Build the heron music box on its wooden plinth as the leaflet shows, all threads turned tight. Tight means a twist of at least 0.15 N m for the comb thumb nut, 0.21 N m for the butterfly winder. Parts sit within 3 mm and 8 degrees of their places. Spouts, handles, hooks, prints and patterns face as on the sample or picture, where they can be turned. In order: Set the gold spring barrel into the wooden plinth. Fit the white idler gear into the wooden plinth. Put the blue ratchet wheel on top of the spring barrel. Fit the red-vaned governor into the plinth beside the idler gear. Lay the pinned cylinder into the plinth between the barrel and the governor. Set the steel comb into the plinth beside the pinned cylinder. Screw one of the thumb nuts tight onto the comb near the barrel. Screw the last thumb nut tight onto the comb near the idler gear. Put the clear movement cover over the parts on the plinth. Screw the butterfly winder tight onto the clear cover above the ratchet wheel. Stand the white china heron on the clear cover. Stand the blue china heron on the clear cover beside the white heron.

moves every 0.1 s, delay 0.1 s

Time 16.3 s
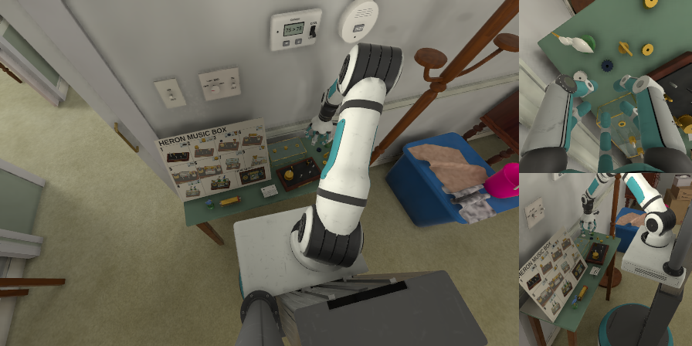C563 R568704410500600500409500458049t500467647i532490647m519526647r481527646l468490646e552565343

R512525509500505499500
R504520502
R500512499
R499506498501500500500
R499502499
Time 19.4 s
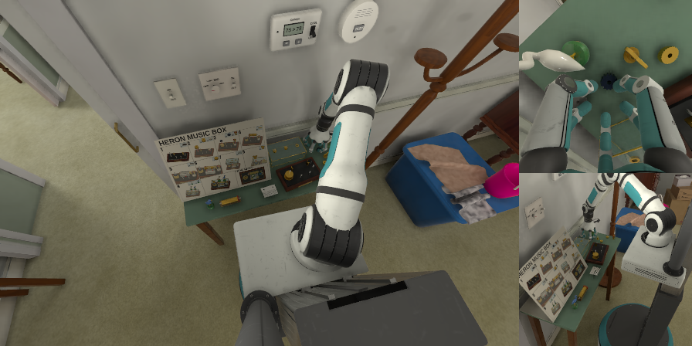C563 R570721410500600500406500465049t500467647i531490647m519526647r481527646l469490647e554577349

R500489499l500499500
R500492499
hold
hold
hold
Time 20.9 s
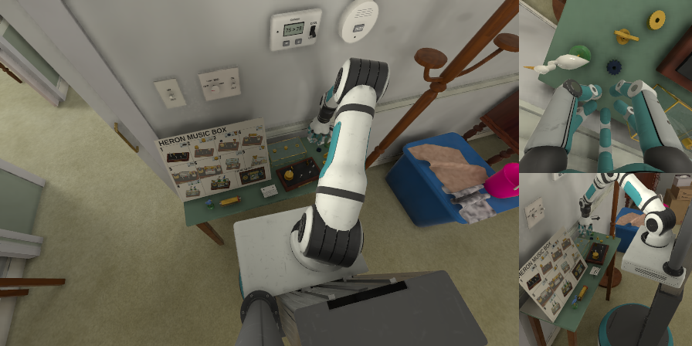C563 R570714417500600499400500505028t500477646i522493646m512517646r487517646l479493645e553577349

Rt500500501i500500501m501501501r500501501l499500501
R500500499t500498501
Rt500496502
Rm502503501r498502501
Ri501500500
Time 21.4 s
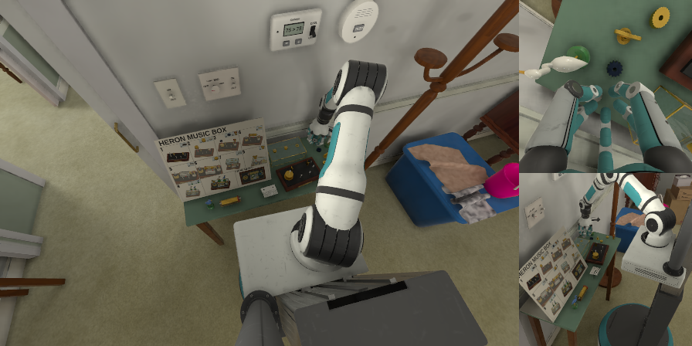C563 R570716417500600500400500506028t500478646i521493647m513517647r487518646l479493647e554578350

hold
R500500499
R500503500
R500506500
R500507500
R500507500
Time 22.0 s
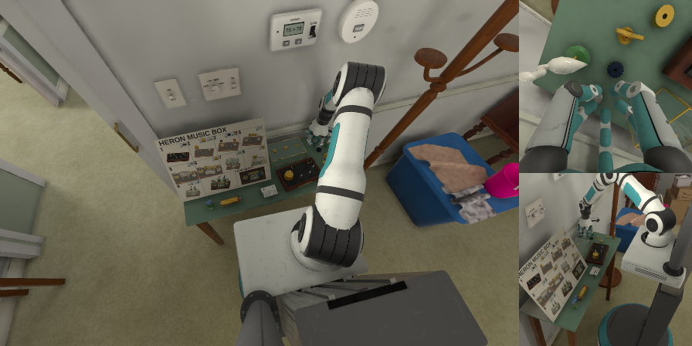C563 R570718417500600500400500506030t500477647i521493647m514519647r486518647l478493647e554579350

R500506499
R500503498
R499500496
R498499493
R497499491
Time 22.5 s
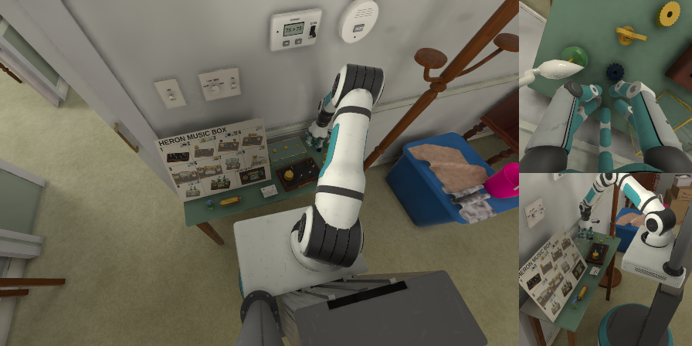C563 R570720416500600500400500506030t500477647i521493647m514519647r486518647l478493647e554581351

R497499492
R498499493
R499498495
R499493497
R499489498
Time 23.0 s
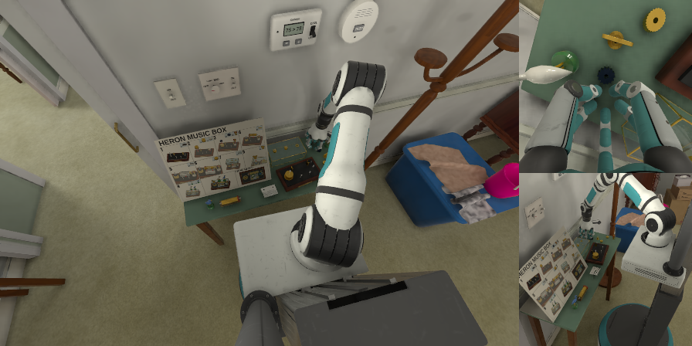C563 R569720413500600500400500506030t500477647i521493647m514519647r486518647l478493647e554579350

R500489499
R500493499
hold
R500498499
hold
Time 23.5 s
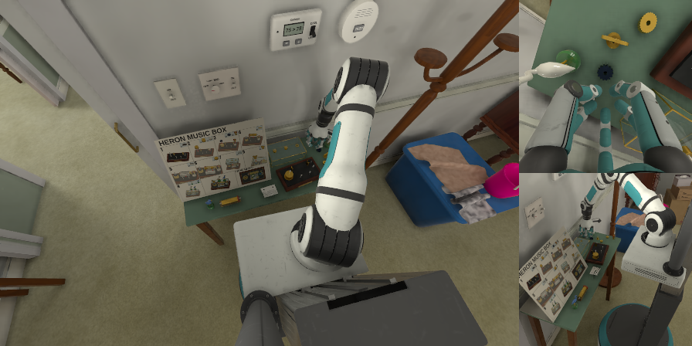C563 R569717413500600500400500506030t500477647i521493647m514519647r486518647l478493647e553576349

hold
hold
R504500507500499500500t500497500i503499500m501502500r498503500l497499500
R507501515500497500500
R508502517500496500500
R507502515501496500500
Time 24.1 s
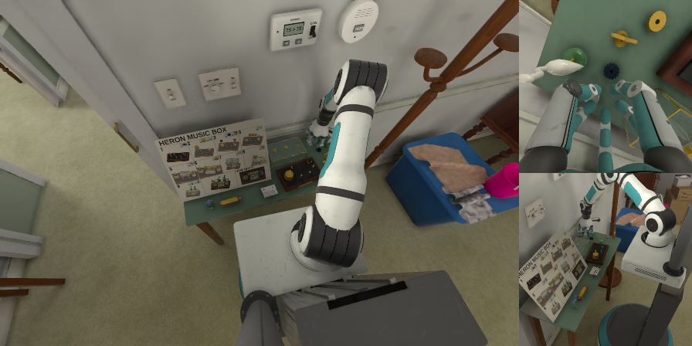C562 R570717415500600500400500504032t500476647i523493647m514519647r486520647l477493647e554578350

R505500510501497500500
R502499505
R501499502
hold
hold
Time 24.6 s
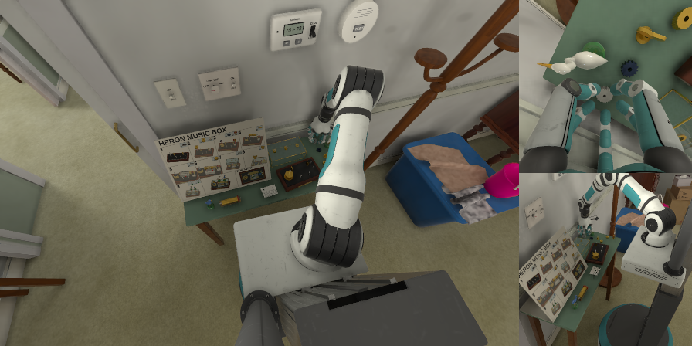C563 R573718421500600500400500499036t500474647i524492647m515520647r484521647l475492647e555582351

hold
R498504500
R498509501
R498510500
R499508500
R500505499
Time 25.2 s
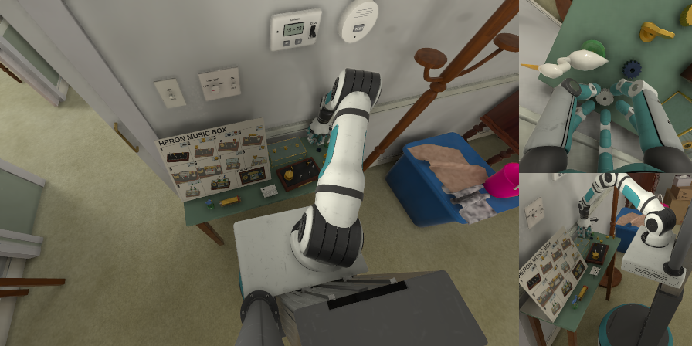C563 R572721422500600500400500499036t500474647i524492647m515520647r484521647l475492647e555585352

R500503499
R500501499
hold
hold
Rt500502500i498501500m499498500r501498500l502501500
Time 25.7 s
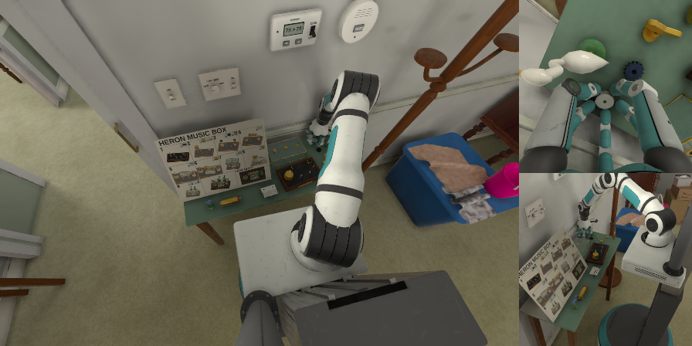C563 R572723422500600501400500499036t500474647i524492647m515520647r484521647l475492647e555586353

Rt500505500i495502500m497495500r503496500l505502500
Rt500505500r503496500l505502500
Rt500505500i495502500m496495500r504495500l506502500
Rt500501500i494502500m499499500r501499500l501500500
Rt500503498i495501497m496495497r503496497l505502497
Rt500507496i491503494m493491494r506492494l510503494
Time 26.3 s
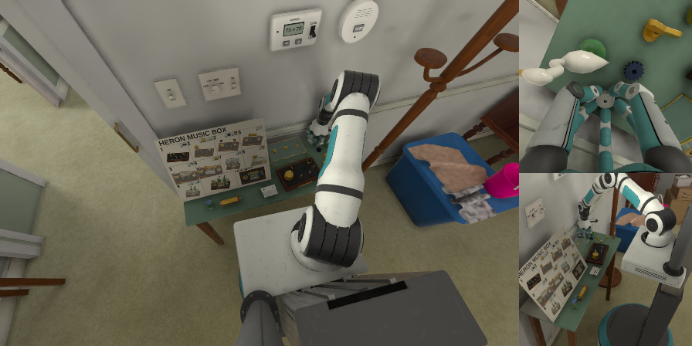C562 R572723422500600501400500499028t500478647i521494648m513517648r487518648l479493648e555586353

Rt500510495i488504492m491488492r508489492l514504492
Rt500509496m492489493r508490494l513504493
Ri488503494r507490495
Rl512505494
hold
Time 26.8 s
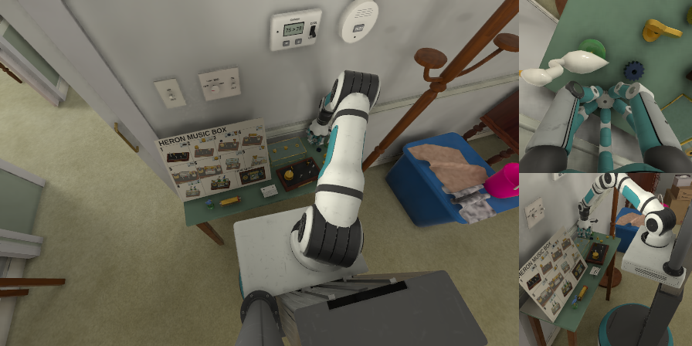C563 R572723422500600501400500499025t500479646i519494646m512516647r488517646l480493646e555586353

hold
R500494496
R500488492
R499482483499501500500
R497478473499502500500
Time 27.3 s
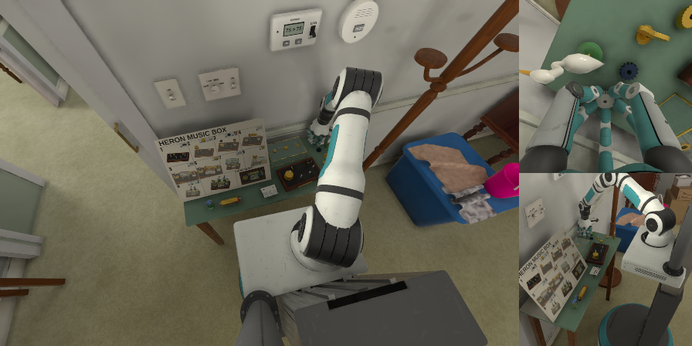C563 R572720420500600500400500499025t500479646i519494646m512516647r488517647l480493647e555584352

R495476463500505500500
R492477457500507500500
R490480454500509500500
R489483453499510500500
R488485452499511500500
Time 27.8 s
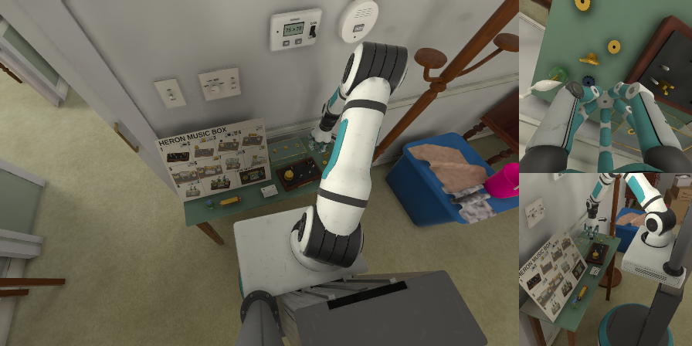C562 R568708399500600501401500512025t500479646i519494646m512516647r488517647l480493647e553564342

R488487453500511500500
R490492459500509500500
R492497466499508500500
R495503478499505500500
R498507489
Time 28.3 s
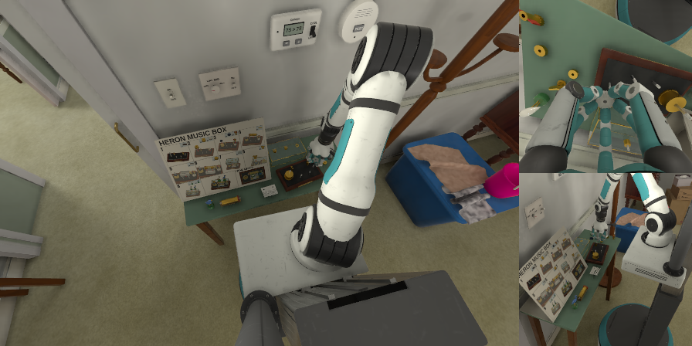C562 R563704377501600500404500529025t500479646i519494646m512516647r488517647l480493647e551551333

R499507495499501501500i488502495r506489494l512506494
R500505499
R501502500500500500500
hold
hold
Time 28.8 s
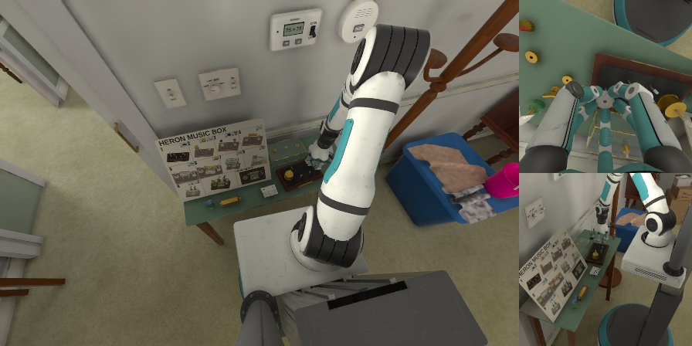C562 R563707376500600500405500530025t500479647i519494647m512516647r487517646l480494647e551552333

R499501499501500500500
R499503499
R500504499
R500503499501500499500
R500503499
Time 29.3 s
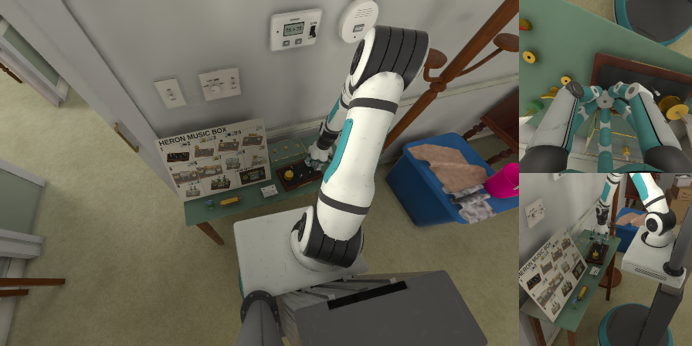C562 R563709376500600501405500530025t500479647i519494647m512516647r487517646l480494647e551553334

R500504499
R500504500
R500504499
R500504499
R501505499
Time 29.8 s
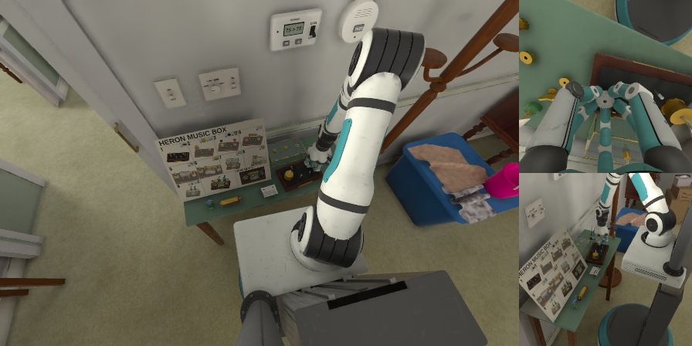C562 R563711376501600501405501530025t500479647i519494647m512516647r487517646l480494647e551555336

R501507500
R500508500i488503494r504489495l512504494
R500506500
R501504499
R501502499
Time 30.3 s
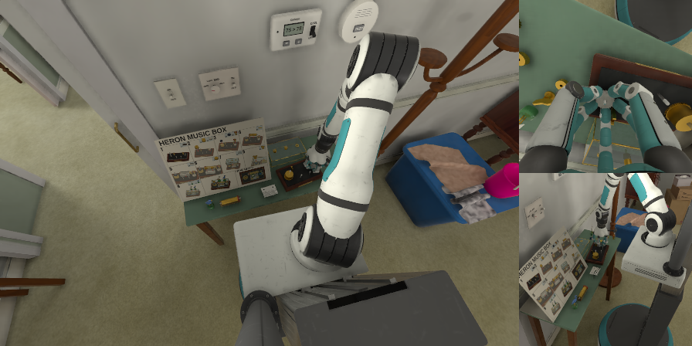C562 R563714376501600501405501530025t500479647i519493647m512516647r488517646l480493647e552557338

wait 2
Rt500505498i494502497m496495497r502494498l506502497
R500499500t500501500i499500500m500499500r500499500l501500500
R500498500t500499500i501500500m500501500r500501500l499500500
Rm500501500r499501500
R501498499t500499499i500500499m500501499l499500499
Ri501500499m500501499r498501499
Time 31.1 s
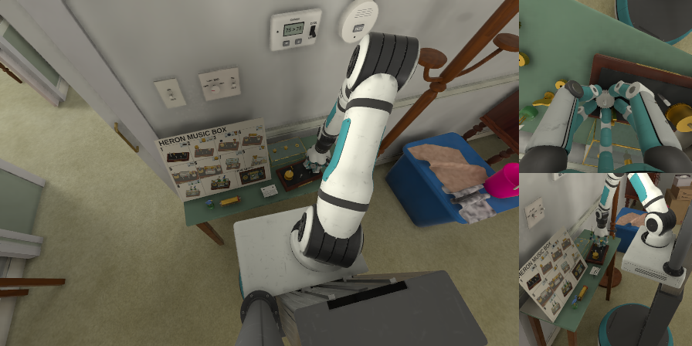C562 R563715376501600501405501530028t500477647i521493647m514517647r488518647l478493647e552558338

R500498499t500495500i505498500m503504500r496504500l495498500
Rt500496500i506498500m503505500r495504500l496499500
Ri504499500m502504500r495504500
Ri501500500r495503501
R500498500
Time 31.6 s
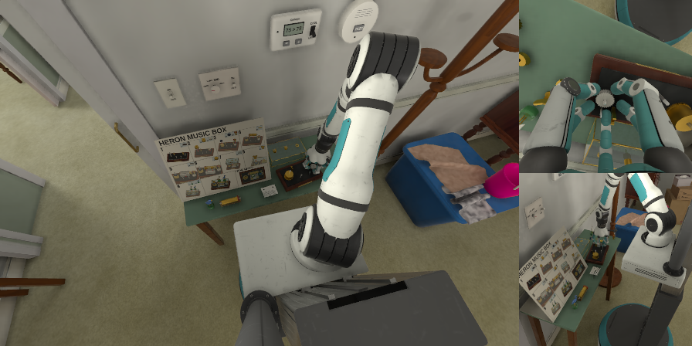C562 R563714376501600501405501530038t500473647i526491647m516522647r484523646l475492647e552557338

R500492499
R501485499r499500500
R502481501r501499500
R503480506r502498500
R509485518r503498500
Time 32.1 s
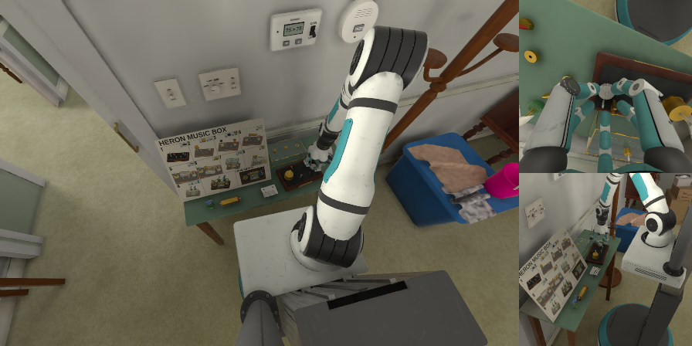C562 R563708377501600501405501530040t500473647i526492647m516522647r482524647l474492647e551553335

R515491532499500501500t500502500i499500500m499499500r502499500l501500500
R520497542i497501499m499498499r502498499l502500499
R521501545t500505498i493502497m496494497r504494497l507502497
R521505544t500501500i499500500m499499500r501498500l501500500
R519509539t500499501
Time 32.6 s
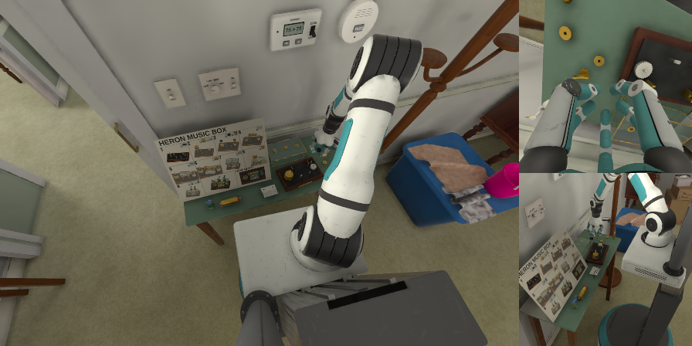C562 R572706396500600500405500530031t500476646i522493645m514519645r486520645l478493645e554559338

R513514527t500498501
R507517514
R502517504i501500500
R500515500
R500511499
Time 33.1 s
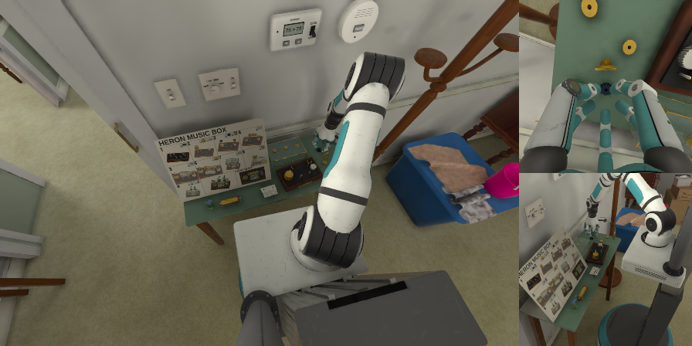C563 R577714407500600500405500530034t500475647i524492647m515520646r485520647l476492646e557571345

R500506499
R500502499500500500500
hold
hold
R499505499
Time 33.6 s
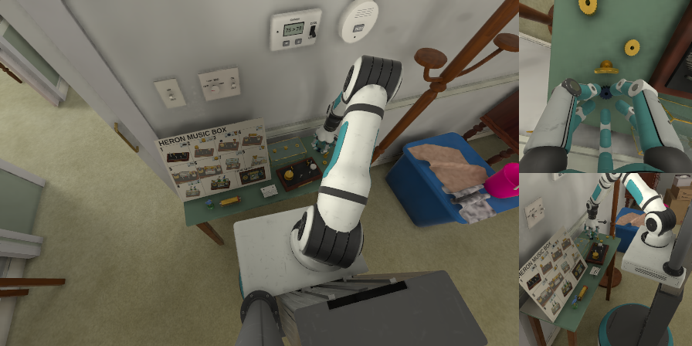C563 R577717407500600500405500530034t500475647i524492647m515520646r485520647l476492646e558574347

R498510499
R498512499
R499510499
R500507499
R500504499
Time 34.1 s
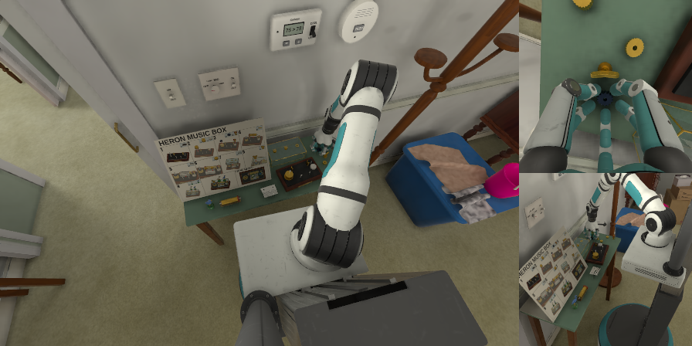C563 R576722407500600500405500530034t500475647i524492647m515520646r485520647l476492646e558577348

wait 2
Rt500502500i499501500m499499500r501498500l501501500
Rt500505500i495502500m497496500r503496500l504502500
Rr503496500
Rt500505500i495501500m497496500r503496500l504501500
Rt500505500i495501500m497496500r503495500l504501500
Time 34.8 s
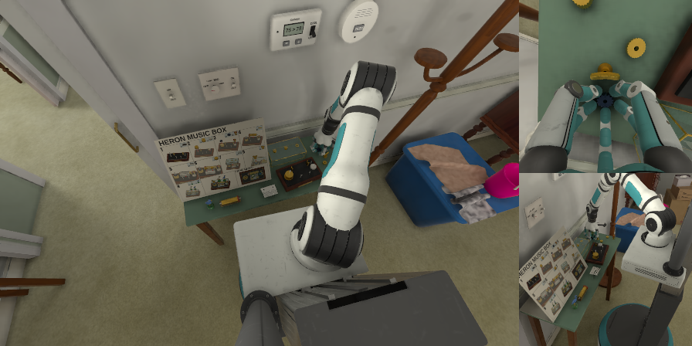C563 R576723407500600500405500530029t500478647i522493647m513518647r487518647l478493646e558578349

Rt500501500i495501500m497496500r501499499l504501500
Ri497501500m500500499l501500500
Rt500505497i495502497m497496497r504494496l505501497
Rt500508496i492503495m494492495r507491495l509503495
hold
hold
